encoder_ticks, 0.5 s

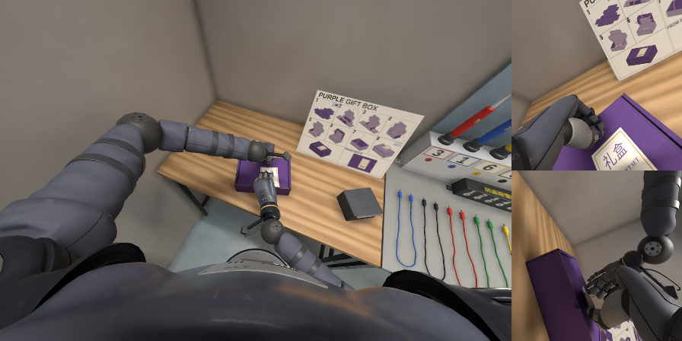R joints -9 11 -49 106 -70 -42 45, 433 -4 108, 71 -18 -68, 66 51 55, 21, tips 14 27 124, 21 63 125, 4 62 125, -12 63 122, -28 65 109. L joints 73 17 -111 86 31 -50 93, 551 -19 90, -2 -12 -99, -98 18 0, 0, tips 15 -42 124, 22 -51 125, 4 -48 124, -13 -51 121, -28 -53 109. Torso joints 827. Base. Head 5 59. Camera 117 6 723, 52 4 -86, 9 -100 0
1945,2174,1488,3250,1253,1566,2555,21,14,27,124,21,63,125,4,62,125,-12,63,122,-28,65,109,2874,2236,781,3032,2398,1479,3108,0,15,-42,124,22,-51,125,4,-48,124,-13,-51,121,-28,-53,109,827,0,0,2048,2105,2717

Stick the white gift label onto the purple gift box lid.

1856,2270,1621,3339,1288,1687,2945,31,15,22,125,21,69,125,4,69,125,-12,69,122,-27,71,109,2872,2237,780,3031,2397,1481,3109,0,16,-52,120,21,-44,123,4,-47,124,-13,-51,122,-28,-53,109,827,0,0,2048,2105,2717
